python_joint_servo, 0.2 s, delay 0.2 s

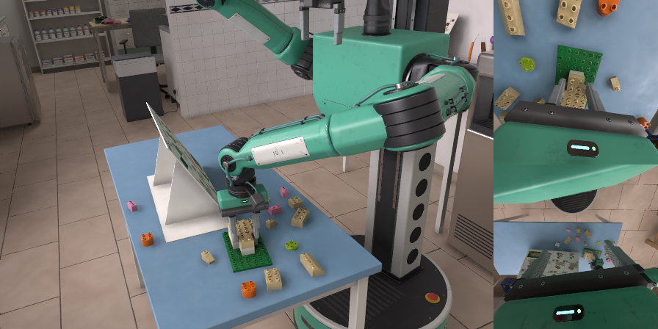R joints 129 17 -67 115 -42 100 -69, 260 -4 467, 0 0 -100, 0 100 0, 110. L joints 99 25 -115 96 97 -69 -43, 587 89 56, -1 0 -100, 93 -37 -1, 41. Torso joints 509. Base. Camera 1025 807 645, -48 -76 -43, -83 56 -6
right.servo_j([2.243, 0.293, -1.173, 2.005, -0.725, 1.749, -1.213])
right.gripper.move(0.110)
left.servo_j([1.731, 0.432, -2.002, 1.674, 1.687, -1.202, -0.756])
left.gripper.move(0.041)
torso.move(0.509)
base.move(0.000, 0.000, 0.000)

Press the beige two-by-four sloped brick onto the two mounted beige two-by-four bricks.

right.servo_j([2.242, 0.293, -1.174, 2.007, -0.726, 1.747, -1.212])
left.servo_j([1.792, 0.484, -1.991, 1.738, 1.721, -1.236, -0.940])
left.gripper.move(0.080)
torso.move(0.510)
